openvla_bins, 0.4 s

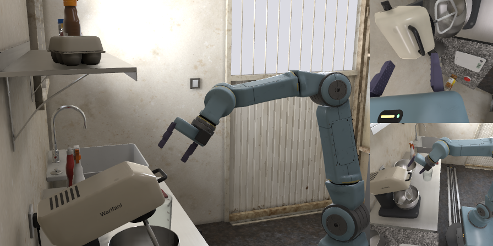R -4 95 1169, -55 83 -2, 76 51 41, 72. Camera 778, -1 -97 -22

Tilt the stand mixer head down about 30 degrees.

156 101 132 133 131 115 254
